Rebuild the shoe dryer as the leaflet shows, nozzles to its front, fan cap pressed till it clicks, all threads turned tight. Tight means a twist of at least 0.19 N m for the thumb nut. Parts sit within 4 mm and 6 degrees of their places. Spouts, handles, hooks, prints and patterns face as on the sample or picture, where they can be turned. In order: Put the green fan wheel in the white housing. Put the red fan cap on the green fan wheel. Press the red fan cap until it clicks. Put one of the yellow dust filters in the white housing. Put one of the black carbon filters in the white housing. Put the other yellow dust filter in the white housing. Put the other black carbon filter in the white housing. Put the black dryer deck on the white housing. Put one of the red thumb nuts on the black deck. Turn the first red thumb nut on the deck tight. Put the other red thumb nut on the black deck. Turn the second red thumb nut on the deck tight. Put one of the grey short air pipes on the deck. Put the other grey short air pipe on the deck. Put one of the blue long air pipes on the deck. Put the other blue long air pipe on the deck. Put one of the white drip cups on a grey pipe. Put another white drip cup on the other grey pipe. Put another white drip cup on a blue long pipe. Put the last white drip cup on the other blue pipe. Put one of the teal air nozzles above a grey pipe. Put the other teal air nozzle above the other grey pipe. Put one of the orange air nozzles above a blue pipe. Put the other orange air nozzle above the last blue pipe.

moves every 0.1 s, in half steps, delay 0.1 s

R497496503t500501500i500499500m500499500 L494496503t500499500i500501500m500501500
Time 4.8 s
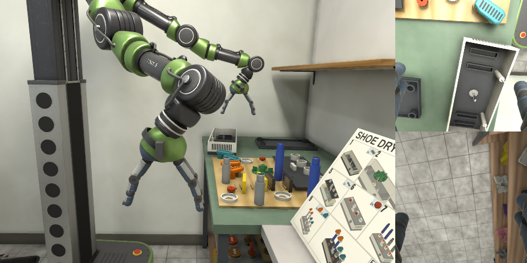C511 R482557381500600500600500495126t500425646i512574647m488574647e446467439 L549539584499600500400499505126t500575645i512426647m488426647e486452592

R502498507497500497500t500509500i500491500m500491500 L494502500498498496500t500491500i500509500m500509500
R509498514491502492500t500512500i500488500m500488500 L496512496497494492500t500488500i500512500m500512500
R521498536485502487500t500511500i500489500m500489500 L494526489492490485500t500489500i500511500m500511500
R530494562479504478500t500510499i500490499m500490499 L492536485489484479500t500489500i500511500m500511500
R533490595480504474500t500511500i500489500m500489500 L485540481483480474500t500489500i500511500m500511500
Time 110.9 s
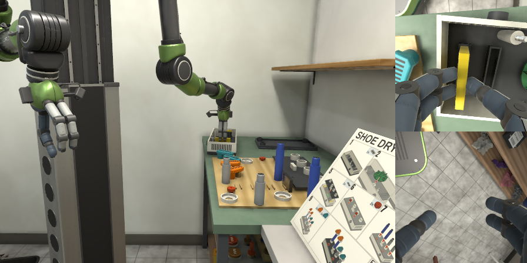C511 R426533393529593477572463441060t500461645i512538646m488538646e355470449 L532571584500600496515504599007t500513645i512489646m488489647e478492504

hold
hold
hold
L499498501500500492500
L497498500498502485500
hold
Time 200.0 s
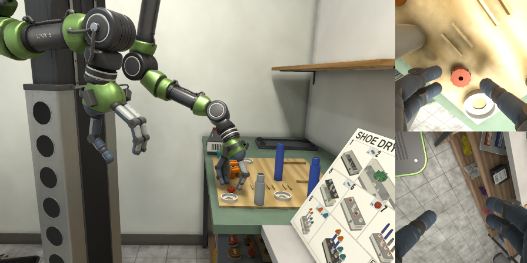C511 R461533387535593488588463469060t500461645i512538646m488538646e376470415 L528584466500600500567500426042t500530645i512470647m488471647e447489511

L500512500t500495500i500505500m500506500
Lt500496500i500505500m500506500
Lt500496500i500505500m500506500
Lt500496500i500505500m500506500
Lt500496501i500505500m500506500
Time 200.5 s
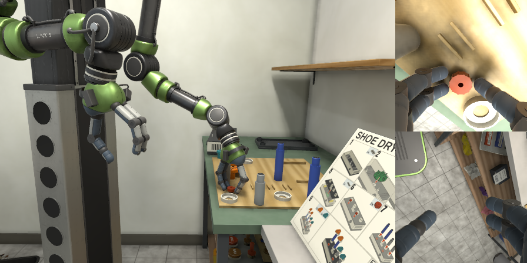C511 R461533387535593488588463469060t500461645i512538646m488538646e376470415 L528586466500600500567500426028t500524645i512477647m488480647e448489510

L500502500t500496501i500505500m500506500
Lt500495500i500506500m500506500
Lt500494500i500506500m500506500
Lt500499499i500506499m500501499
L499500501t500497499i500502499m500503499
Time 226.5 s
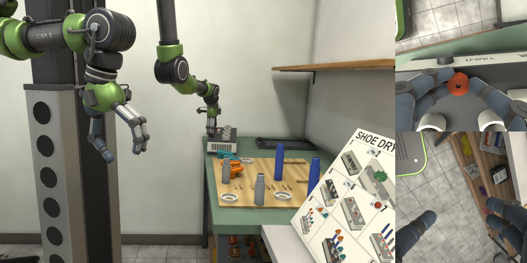C511 R461533387535593488588463469060t500461645i512538646m488538646e376470415 L519570601500600501533499594017t500516645i512483647m488482647e475491511

Lt500490497i500506498m500508497
Lt500489496i500507497m500509497
Lt500488496i500508497m500510497
L500500497500498500500t500491497i500506498m500507498
L501498499500492500500t500498499i500502499m500502499
L501498501500480500500t500501500i500499500m500499500
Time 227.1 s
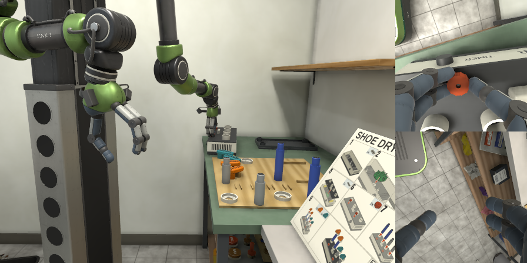C511 R461533387535593488588463469060t500461645i512538646m488538646e376470415 L519570601500600501536499593017t500516645i512483646m488482647e475491510

L501496501499452501500t500503500i500498500m500498500
L501496501499420501500t500504500i500497500m500497500
L501494501500390500500t500505500i500496500m500496500
L497496503500372500500t500506500i500494500m500495500
L496496502501364501500i500495500m500497500
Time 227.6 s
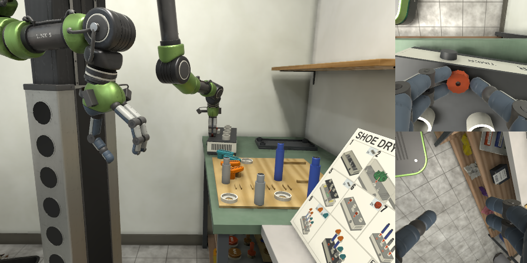C511 R461533387535593488588463469060t500461645i512538646m488538646e376470415 L520569601500600499490501600026t500521645i512479646m488477647e479491514

L494498500501360501500t500503500i500497500
L496498499501360501500
L496498496500360503500
L496496496500360503500
L497498494499360501500
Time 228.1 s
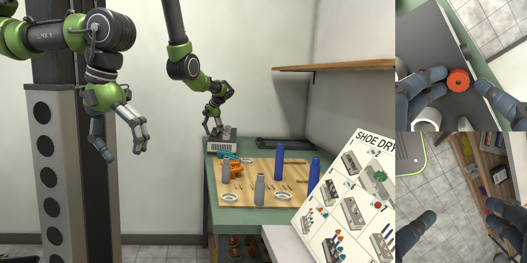C511 R461533387535593488588463469060t500461645i512538646m488538646e376470416 L519569601501600500412501547033t500525645i512475647m488475647e488486527

L497498494499360501500
L497498494499360501500
L498498493499362501500
L498498493497362500500
L498498493499362499500
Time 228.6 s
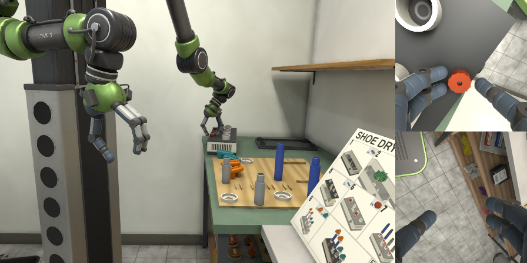C511 R461533387535593488588463469060t500461645i512538646m488538646e376470416 L519570600500600501413500451033t500525645i512475647m488475647e494479542

L500496494499360499500
L501496496500360500500
L501496496497360500500
L504498496499360499500
L504498496499362499500
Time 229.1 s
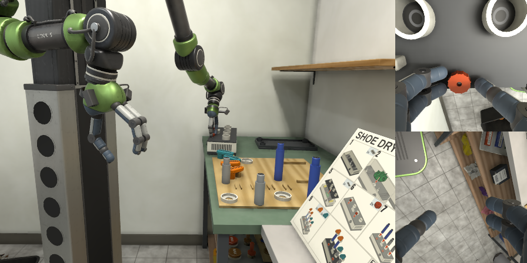C511 R461533387535593488588463469060t500461645i512538646m488538646e376470416 L519569600500600500494500400033t500525645i512475647m488475647e488479544

L503498497499362499500
L503496497499362499500
L503498500499360499500
L503498500501360499500
L501498501501360499500
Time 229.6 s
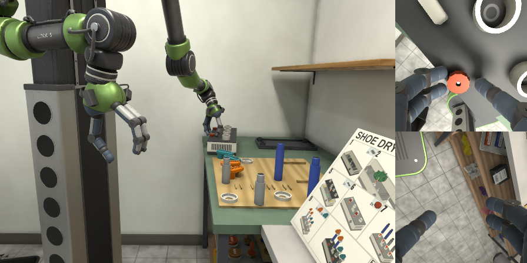C511 R461533387535593488588463469060t500461645i512538646m488538646e376470416 L520569600500600500580500440033t500525645i512475647m488475647e480486532

L501496501501360499500
L501496501501360499500
L501496501501362499500
L503498500501370499500
L501500501503378500500
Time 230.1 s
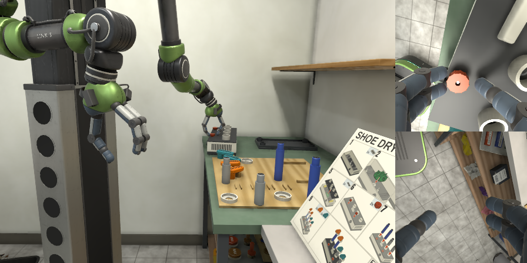C511 R461533387535593488588463469060t500461645i512538646m488538646e376470415 L520569601500600499597501526033t500525645i512475647m488475647e476490518

L499504501503398500500
L494504500503420500500
L496504499501450499500
L497502497501474499500
hold
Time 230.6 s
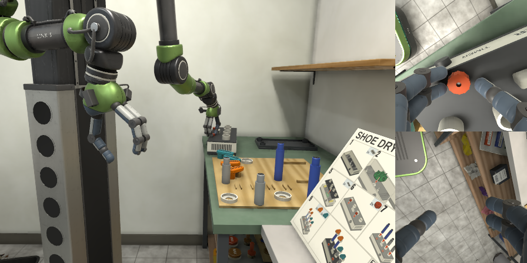C511 R461533387535593488588463469060t500461645i512538646m488538646e376470415 L520570601500600500557500582033t500525645i512475647m488475647e475491511

hold
hold
L501498501500506500500t500499500i500502500m500502500
L503496503500516500500t500496500i500505500m500505500
L503496503500546500500m500505500
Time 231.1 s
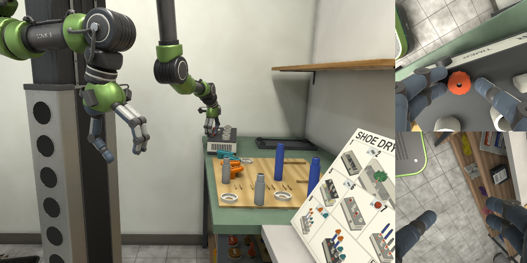C511 R461533387535593488588463469060t500461645i512538646m488538646e376470415 L520570601500600500556500583032t500525645i512476647m488476647e475491511

L501496501500576500500t500496500i500505500m500505500
L503496500500606500500t500496500i500505500m500506500
L503496500500624500500t500496500i500505500m500501500
L504496498501636499500t500496500i500505500m500500499
L504496498500640497500t500496500i500500499
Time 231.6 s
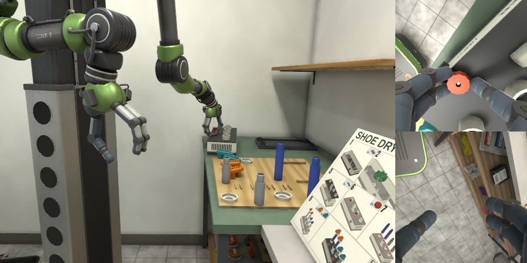C511 R461533387535593488588463469060t500461645i512538646m488538646e376470415 L520570601499600500594501535020t500519645i512481647m488481647e476490518

L503498497499642499500t500496500
L501498496499640499500t500499500i500503499m500502500
L498498496499640499500t500495498i500508498m500507498
L497498494497640500500t500491496i500511497m500512497
L495498493497640500500
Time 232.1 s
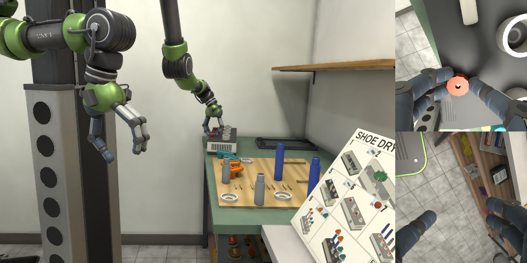C511 R461533387535593488588463469060t500461645i512538646m488538646e376470416 L520570601500600501580501440017t500516645i512484646m488480646e481485535

L495498493497640500500t500492497i500505499m500507498
L494498492499640501500
L493496493499640501500
L493498496499638501500t500490496i500506498m500507498
L491498498499638501500t500489495i500507497m500509497
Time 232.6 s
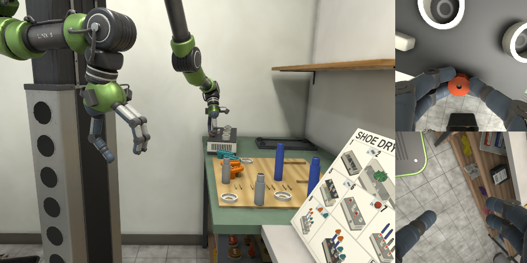C511 R461533387535593488588463469060t500461645i512538646m488538646e376470416 L520570600501600501493501400016t500516645i512485646m488481646e490478545

L490498499499638501500t500488495i500508497m500510497
L492496500500640503500
L492496503501640501500
L492496503501640501500
L492496506501640501500
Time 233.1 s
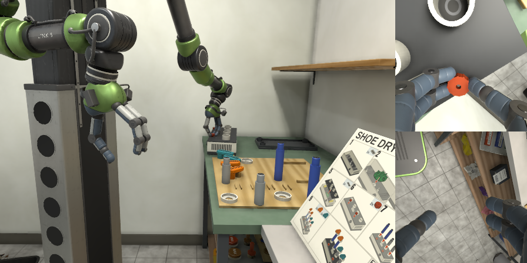C511 R462533387535593488588463469060t500461645i512538646m488538646e376470416 L519570599500600499418500442016t500516645i512485646m488481647e494479541

L493496507503640500500
L498496509503640500500
L498496509503640500500
L500494508503640500500
L502494510504640498500
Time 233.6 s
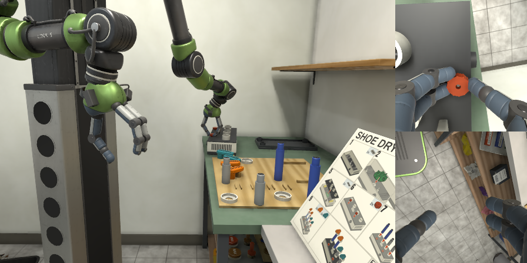C511 R461533387535593488588463469060t500461645i512538646m488538646e376470415 L518570600500600498411501546016t500515644i512485646m488481647e487487524

L502494510504640498500
L503494508504640498500
L503494508504634498500
L503496506504626496500
L503498503504606496500
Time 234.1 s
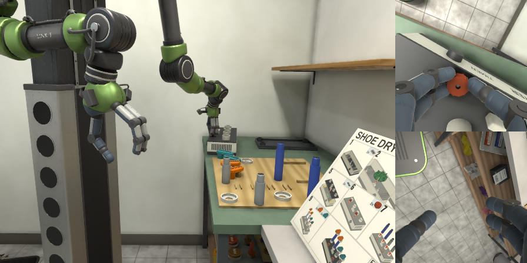C511 R461533387535593488588463469060t500461645i512538646m488538646e376470415 L519570601499600498489502599016t500515644i512484646m488481647e477491513

L506498497504582498500
L504500496504554498500t500492497i500508497
L504500496t500493498i500506498m500509497
Lt500492497i500507498m500510497
Lt500490496i500508497m500510496
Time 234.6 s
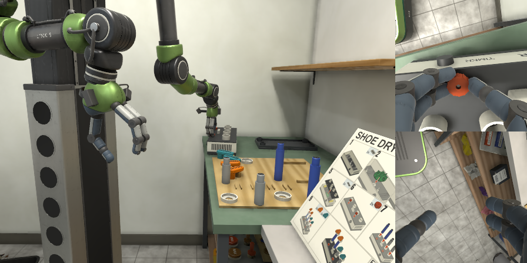C511 R461533387535593488588463469060t500461645i512538646m488538646e376470415 L519570601500600500536500593016t500516645i512485646m488481647e475491510

Lt500489496m500511496
hold
Lt500491496m500509497
L504498498500494500500t500496499i500503499m500504499
L504496501500488500500t500501500i500499500m500499500
L503496503500460500500t500502500i500498500m500498500
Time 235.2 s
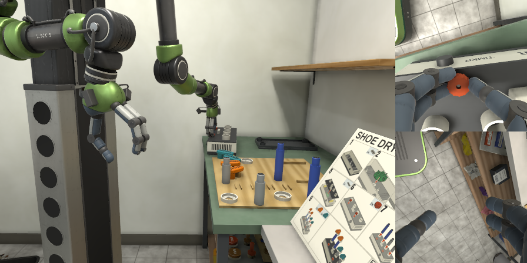C511 R461533387535593488588463469060t500461645i512538646m488538646e376470415 L519570601500600501535499594017t500516645i512484646m488481647e475491510

L503496503500430500500t500503500i500497500m500497500
L501496501500398500500t500504500i500497500m500497500
L499494501500378500500t500507500i500494500m500495500
L497496500500364500500i500494500m500498500
L496496502501360501500i500494500
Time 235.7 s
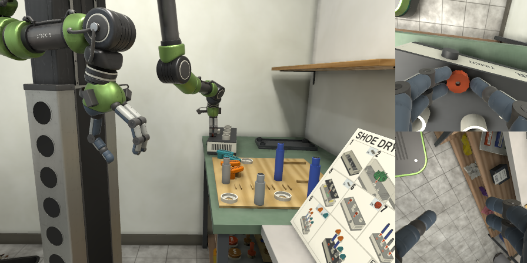C511 R461533387535593488588463469060t500461645i512538646m488538646e376470415 L520569601501600499479501598028t500522645i512478646m488475647e479490515

L496498499500360503500i500498500
L494498497500360503500t500501501
L496498496500360503500
L494496495500360503500i500501500
L495496493499362504500
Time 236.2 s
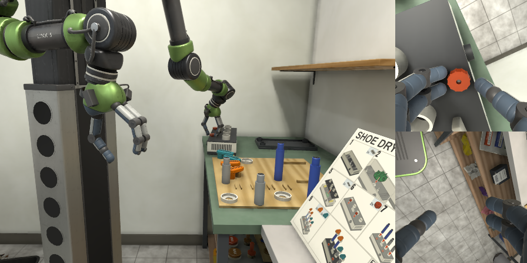C511 R461533387535593488588463469060t500461645i512538646m488538646e376470416 L519569601501600500406501535033t500525646i512475646m488475647e489485529

L495498493497362503500
L497498494499364501500
L498498493497362500500
L498498493497362500500
L500496494497362500500
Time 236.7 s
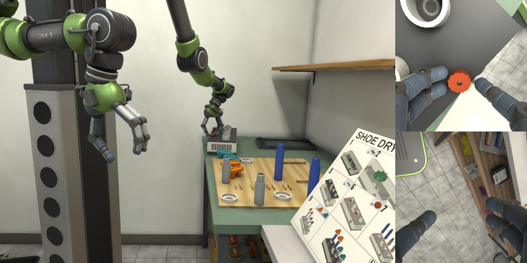C511 R461533387535593488588463469060t500461645i512538646m488538646e376470416 L519570600500600500419500441033t500525646i512475646m488475647e493479543

L501496496500364500500
L501496496500364500500
L503498497500362500500
L504498496499362499500
L503498497499362499500
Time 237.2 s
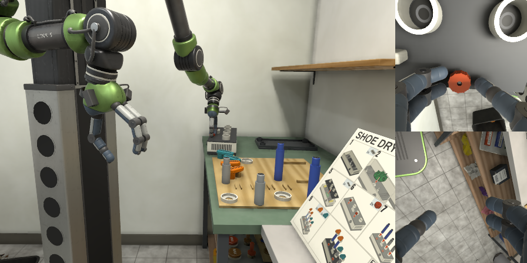C511 R461533387535593488588463469060t500461645i512538646m488538646e376470416 L519569600500600501504501400033t500525646i512475646m488475647e487480543

L501498499499364499500
L500500500499384499500
L499502501499414499500
L499502501500448497500
hold
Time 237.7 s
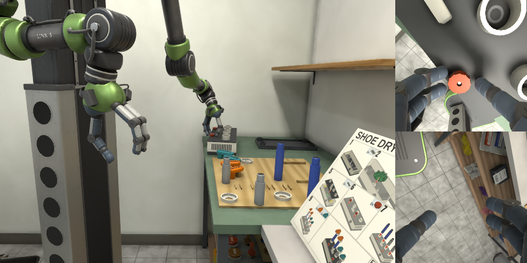C511 R461533387535593488588463469060t500461645i512538646m488538646e376470415 L520570600500600499576500435033t500525646i512475646m488475647e481485535

hold
hold
hold
L500500497501504501500t500496500i500502500m500503500
L501500496501508501500t500494500i500505500m500505500
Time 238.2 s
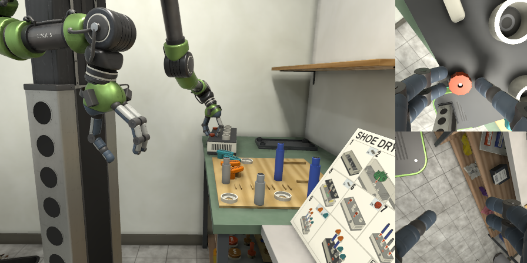C511 R461533387535593488588463469060t500461645i512538646m488538646e376470415 L520570600501600500580499440032t500525646i512476646m488476647e480485534

L501498496501514501500t500494500m500505500
L500498494500520500500t500494500i500505500m500505500
L498496496500544500500t500494500i500505500m500505500
L498496496500570500500t500494500i500505500m500505500
L498496496500594500500t500499500i500499500m500506500
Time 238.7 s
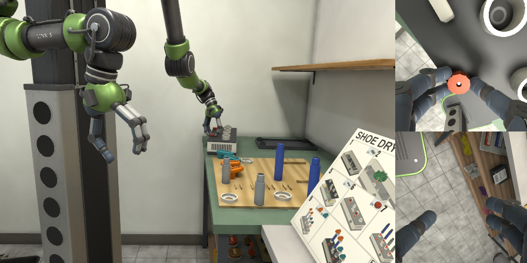C511 R461533387535593488588463469060t500461645i512538646m488538646e376470415 L520570600500600500565500424018t500517646i512481647m488482647e482484537

L498496496500608500500t500494498i500503499m500504499
L498498496499616501500t500485493i500510496m500510496
L497498497499620501500t500477488i500518493m500516492
L499498499499620501500t500475487i500519493m500518492
L497496500500620500500i500519493m500519492
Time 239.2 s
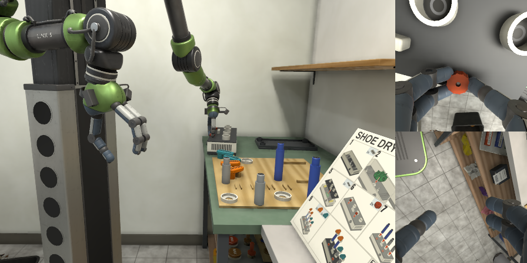C511 R461533387535593488588463469060t500461645i512538646m488538646e376470416 L519570600500600500490500401014t500514645i512482646m488484646e489479545

L499496501500620500500
L499496501500616500500
L501496501500598503500
L501498501501574501500
L503498500501546501500
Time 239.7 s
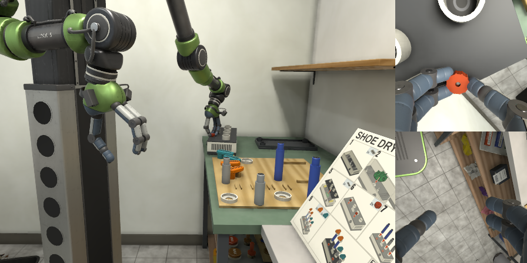C511 R461533387535593488588463469060t500461645i512538646m488538646e376470416 L519570600500600499425500434014t500514645i512482646m488484646e494478543

L503498500
hold
hold
hold
L503496500500532500500
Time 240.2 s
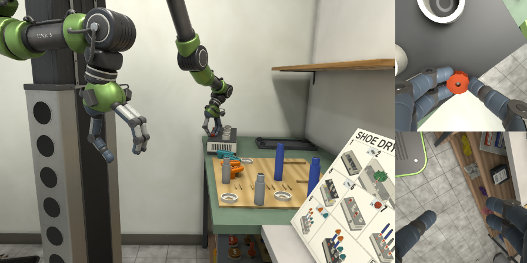C511 R461533387535593488588463469060t500461645i512538646m488538646e376470416 L519570600500600500419500442014t500515645i512482646m488484646e494479542

L503496500500560500500
L503496500500572500500
L503498500501564499500
L504498498501542499500
hold
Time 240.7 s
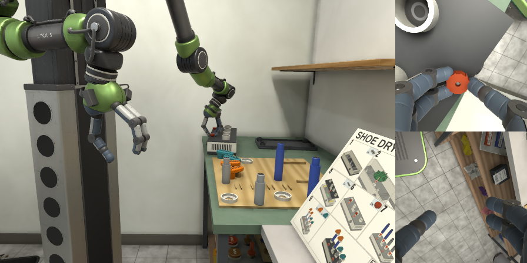C511 R461533387535593488588463469060t500461645i512538646m488538646e376470416 L518570600500600499403500476014t500515645i512482646m488484646e493481537

hold
hold
hold
L503498497501534499500
L501496499501564499500
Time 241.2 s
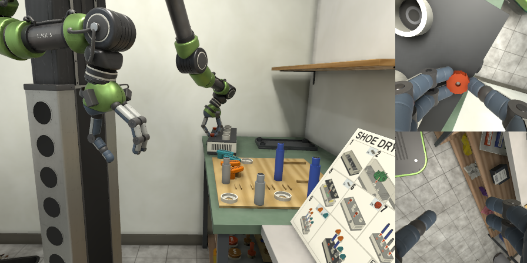C511 R461533387535593488588463469060t500461645i512538646m488538646e376470416 L518570601500600499402500481014t500515645i512482646m488484646e493482537

L503496497500576500500
L504498496500566500500t500477489i500520492m500517493
L502498491501542501500i500522491m500514494
L501498490
Li500523490m500510495
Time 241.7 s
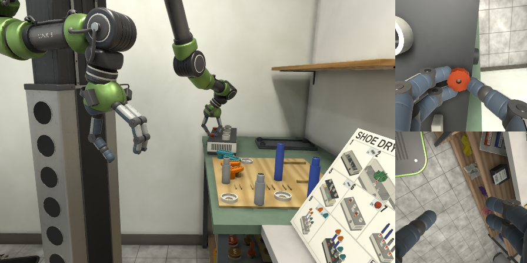C511 R461533387535593487588463469060t500461645i512538646m488538646e376470416 L519570602499600500402499520012t500514645i512481647m488490645e491485531

L499498489500504500500
hold
hold
L499498489499532499500
L498498490499562499500
L499498489500574500500
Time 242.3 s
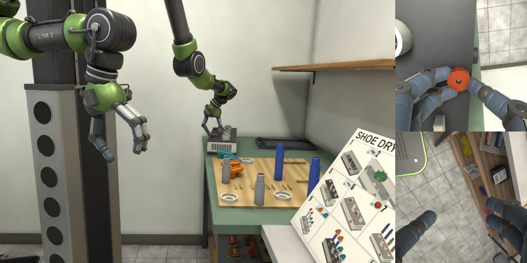C511 R461533387535593487588463469060t500461645i512538646m488538646e376470416 L519570602499600500403499524012t500514645i512480647m488490645e490485530

L499498489500564500500i500525489m500507496
L498498487500542500500
Lt500477488i500522492m500509495
hold
hold
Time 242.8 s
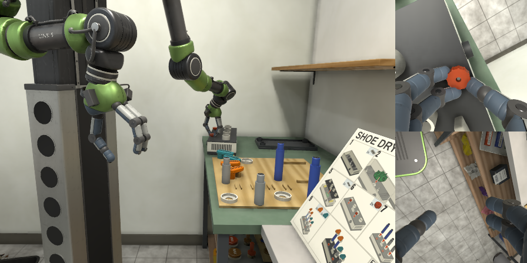C511 R462533387535593487588463469060t500461645i512538646m488538646e376470416 L520570602499600500419500558010t500513644i512479647m488494643e487487524

L495498485
hold
Lt500489495i500512496m500503498
L495496485t500499500i500501500m500499500
Lt500501500i500499500m500498500
Lt500502500i500497500m500497500
L494488486t500503500i500496500m500496500
L495472487t500508500i500493500m500488501
